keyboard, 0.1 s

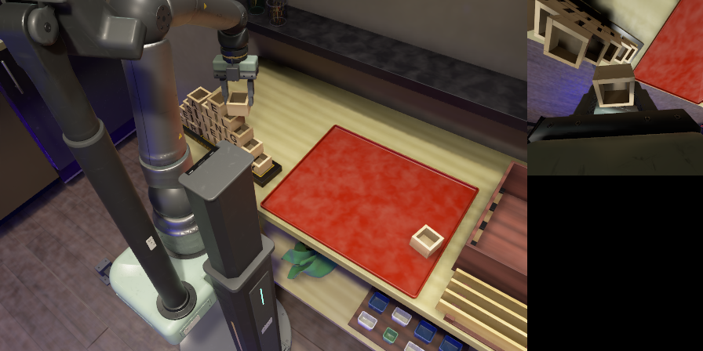R -120 739 897, -3 98 -20, 99 0 -14, 56. Base. Camera 1795, -5 76 64, 100 7 0

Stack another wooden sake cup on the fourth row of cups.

> a10 r7 w10 q4 x10
